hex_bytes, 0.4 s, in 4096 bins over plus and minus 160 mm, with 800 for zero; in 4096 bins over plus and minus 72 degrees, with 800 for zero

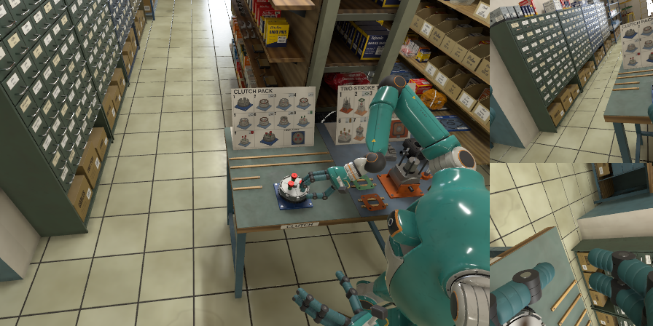R 244 781 669, -82 58 -6, -58 -80 17, 28, tips 0 -23 146, 12 22 146, -12 22 147. L 202 674 291, -55 7 83, 79 36 50, 126, tips 0 75 145, 12 -74 147, -12 -74 147. Base. Camera 1011, 3 70 72, 100 -4 0

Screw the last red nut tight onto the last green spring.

done
